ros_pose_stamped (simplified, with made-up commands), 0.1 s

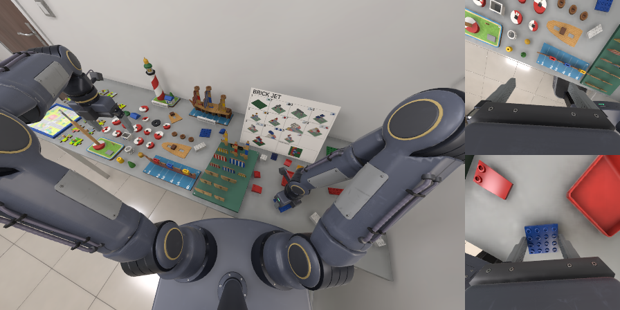R 270 -209 29, 0 0 -100, 46 -89 0, 63. L 415 455 307, 0 0 -100, 0 -100 0, 110. Base. Camera 43 5 716, 56 3 -83, 6 -100 0
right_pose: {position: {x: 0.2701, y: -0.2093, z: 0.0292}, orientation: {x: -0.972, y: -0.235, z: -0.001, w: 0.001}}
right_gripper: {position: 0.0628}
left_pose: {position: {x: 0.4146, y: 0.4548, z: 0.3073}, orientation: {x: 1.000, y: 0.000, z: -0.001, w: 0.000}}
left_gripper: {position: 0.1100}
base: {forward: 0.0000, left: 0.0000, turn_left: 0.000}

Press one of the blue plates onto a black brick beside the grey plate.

right_pose: {position: {x: 0.2882, y: -0.2472, z: 0.0428}, orientation: {x: -0.979, y: -0.206, z: 0.000, w: 0.000}}
right_gripper: {position: 0.0529}
left_pose: {position: {x: 0.4148, y: 0.4542, z: 0.3075}, orientation: {x: 1.000, y: 0.000, z: -0.001, w: 0.000}}
